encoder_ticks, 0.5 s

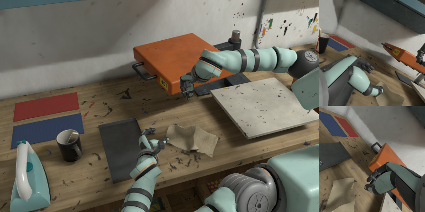R joints 129 9 -78 63 -131 98 -135, 507 200 217, 0 0 -100, 99 15 0, 6, tips 12 30 104, 17 48 105, 3 49 105. L joints -24 74 23 133 41 -15 121, 448 323 119, 50 -83 -26, -86 -52 0, 50, tips 12 -8 104, 18 -71 105, 4 -71 105. Torso joints 183. Camera -271 556 832, 75 -24 -61, -32 -95 -1
3518,2155,1164,2767,562,3161,518,6,12,30,104,17,48,105,3,49,105,1773,2886,2304,3561,2517,1882,3429,50,12,-8,104,18,-71,105,4,-71,105,183

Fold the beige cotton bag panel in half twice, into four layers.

3410,2226,1196,2932,538,3048,459,46,12,10,104,17,68,105,3,68,105,1775,2883,2304,3560,2529,1880,3416,50,12,-9,104,18,-71,105,4,-71,105,183
